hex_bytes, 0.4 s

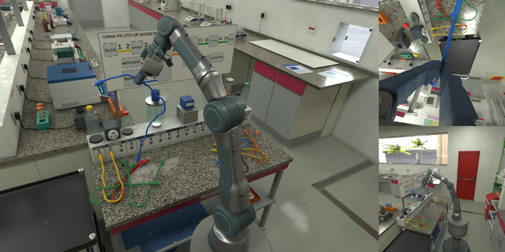R -193 401 929, -54 84 -2, 5 1 -100, 3. Base. Camera 962, 2 55 83, 100 -4 0

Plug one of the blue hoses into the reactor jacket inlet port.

7F87FB7EF80E80781DFFF800800800
